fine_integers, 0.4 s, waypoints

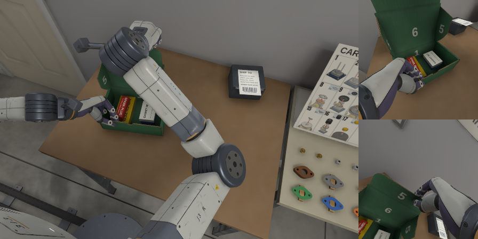R 612 -29 1055, 33 7 -94, 92 21 33, 0, tips 17 40 124, 25 52 125, 9 52 125, -10 40 59, -21 40 53. L 455 38 861, -4 -54 -84, -100 -5 8, 0, tips 17 -38 124, 23 -50 125, 5 -49 123, -10 -43 55, -23 -41 50. Camera 189 -283 1513, 47 16 -87, 34 -94 1
61232,-2882,105520,18123,22623,3846,0,1672,3982,12414,2522,5176,12540,894,5213,12506,-969,4002,5884,-2130,3999,5296,45543,3773,86061,19464,-18040,4854,0,1700,-3761,12430,2289,-5016,12508,517,-4852,12316,-1025,-4332,5482,-2300,-4106,5018

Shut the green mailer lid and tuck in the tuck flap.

60401,-3121,105372,16723,20659,6855,0,1930,7062,10858,1926,3612,11799,486,3828,11700,-1017,4139,5651,-2127,4087,5170,45337,3514,84837,19327,-17830,4729,0,1863,-6966,10917,1936,-3552,11799,436,-3658,11625,-1010,-4365,5520,-2222,-4119,5102
